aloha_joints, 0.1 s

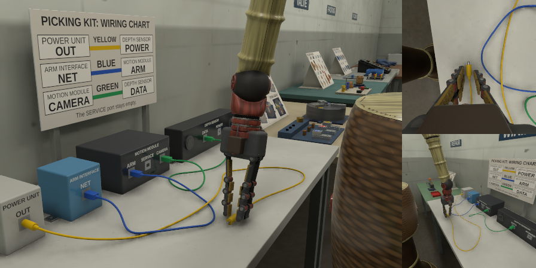R joints 16 11 73 83 38 19 -140, 418 -54 27, 0 21 -98, 100 -5 -1, 25. Torso joints 415. Base. Camera 95 666 405, 48 -84 -25, -87 -50 1
[0.284, 0.197, 1.280, 1.451, 0.665, 0.334, -2.445, 0.19, 0.415, 0.000, 0.000, 0.000]

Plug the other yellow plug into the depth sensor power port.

[0.282, 0.197, 1.292, 1.440, 0.677, 0.330, -2.456, 0.19, 0.415, 0.000, 0.000, 0.000]
